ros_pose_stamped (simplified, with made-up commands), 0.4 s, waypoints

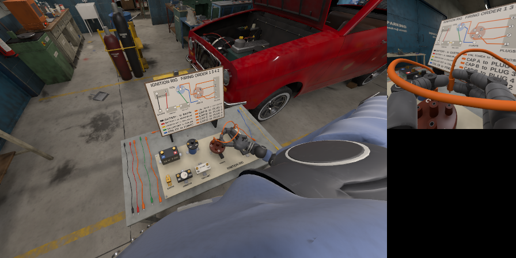R 503 -426 1018, 84 55 0, 55 -84 1, 6, tips 0 -16 158, 15 11 160, -15 14 160. Base. Camera 121 -43 1727, 56 -26 -79, -43 -90 0
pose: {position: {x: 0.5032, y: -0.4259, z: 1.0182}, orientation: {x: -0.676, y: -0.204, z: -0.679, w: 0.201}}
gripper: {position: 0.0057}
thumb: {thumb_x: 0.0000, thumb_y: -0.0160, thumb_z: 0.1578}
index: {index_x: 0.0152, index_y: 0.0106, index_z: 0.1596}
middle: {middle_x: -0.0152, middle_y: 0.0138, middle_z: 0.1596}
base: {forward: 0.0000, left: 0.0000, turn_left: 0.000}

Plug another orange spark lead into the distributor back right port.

pose: {position: {x: 0.5033, y: -0.4256, z: 1.0179}, orientation: {x: -0.677, y: -0.204, z: -0.679, w: 0.200}}
gripper: {position: 0.0000}
thumb: {thumb_x: 0.0000, thumb_y: -0.0008, thumb_z: 0.1487}
index: {index_x: 0.0152, index_y: -0.0024, index_z: 0.1523}
middle: {middle_x: -0.0152, middle_y: 0.0001, middle_z: 0.1525}
base: {forward: 0.0000, left: -0.0001, turn_left: 0.000}
